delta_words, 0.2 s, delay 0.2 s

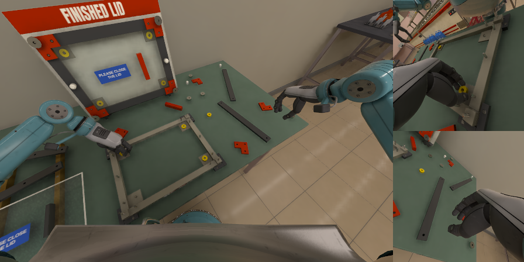R 321 362 337, 0 100 0, -31 0 95, 22, tips 15 28 125, 24 65 126, 6 65 125. L -298 474 230, -1 100 1, -99 -1 13, 15, tips 15 -31 124, 23 -61 125, 6 -61 125. Base. Head 0 55. Camera 500, 0 82 57, 100 0 0

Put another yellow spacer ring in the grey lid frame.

R right 0 open 1t500500500i500500500m500500500 L down 10 close 15t500496499i500502499m500502499 B500500500 E501500
